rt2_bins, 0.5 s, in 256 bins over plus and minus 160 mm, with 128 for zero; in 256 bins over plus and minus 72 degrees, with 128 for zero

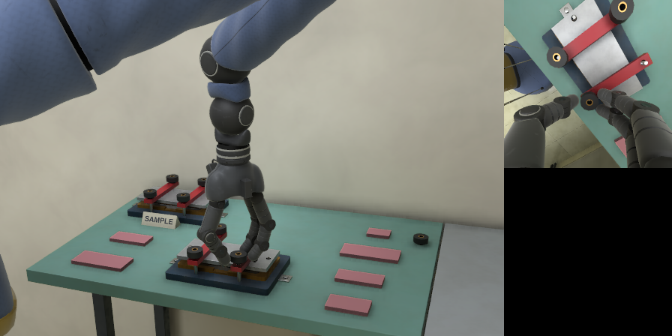R 599 -72 876, 0 0 -100, 98 -17 0, 31, tips 0 -27 176, 15 26 177, -15 26 178. Base. Camera -56 -875 1376, 62 72 -31, 75 -66 -2

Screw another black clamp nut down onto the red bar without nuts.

0 128 128 129 128 128 123 217 128 131 128 128 126 128 128 124 128 128 128 128
